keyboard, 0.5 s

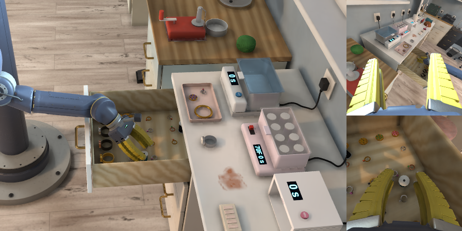R 7 1425 1263, 70 67 -24, -33 0 -95, 52. L -2 986 1768, 53 38 -76, -68 -34 -65, 110. Camera 1478, 5 70 72, 100 -8 0

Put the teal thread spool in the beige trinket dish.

R> d6 f12 s2 x4
